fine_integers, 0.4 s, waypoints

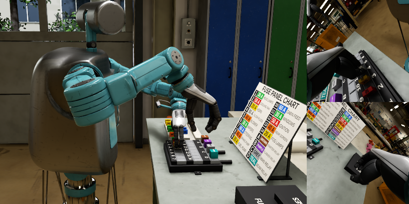R 416 -327 246, 0 0 -100, 100 1 0, 27, tips 15 26 124, 21 68 126, 4 68 125. L 391 1 68, 0 -9 -100, -1 100 -9, 3, tips 15 -39 124, 20 -56 125, 4 -57 125. Base. Camera 219 -1284 559, 6 97 -24, 100 -6 1
41649,-32658,24573,-22087,-22310,-5,2694,1467,2608,12442,2105,6775,12552,417,6829,12502,39123,141,6827,-112,31344,-1433,315,1474,-3851,12364,2025,-5625,12524,408,-5708,12453,0,0,0

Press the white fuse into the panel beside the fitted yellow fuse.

41698,-32666,24537,-22082,-22308,1,2694,1472,2572,12448,2103,6737,12555,421,6838,12499,39137,298,5218,-103,31364,-1376,0,1772,-6170,11316,1971,-3838,11743,494,-4918,12068,2,4,1
